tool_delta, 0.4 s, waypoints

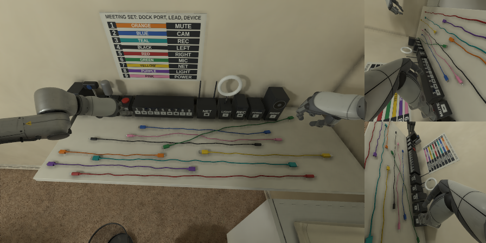R 398 376 356, 20 90 38, -73 -12 67, 9, tips 15 31 133, 17 66 134, 7 47 79, -11 43 70. L -274 471 483, -6 77 64, -100 0 -9, 73, tips 9 10 133, 17 -112 134, 6 -47 81, -11 -43 71. Base. Head 0 47. Camera 632, 0 73 68, 100 0 0

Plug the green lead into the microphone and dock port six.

R522585584482479452503t500500501i499505501m500501501r500500501 L500500500500500500501t500500500i500500501m500500501r500500500 B500500500 E500500
